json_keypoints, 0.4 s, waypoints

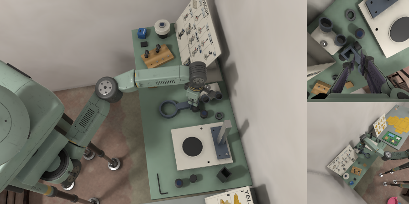R 507 566 131, -2 -1 -100, 10 -99 1, 15. Base. Camera 735 72 1295, -30 30 -90, 84 54 -10
{"arm": {"points": [508.9, 567.6, 251.4, 505.2, 583.3, 131.2, 508.8, 548.8, 131.6]}, "base": [0.0, 0.0, 0.000]}

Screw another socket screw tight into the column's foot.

{"arm": {"points": [509.0, 567.4, 251.7, 505.5, 583.2, 131.5, 509.0, 548.6, 131.9]}, "base": [1.1, 0.0, 0.052]}
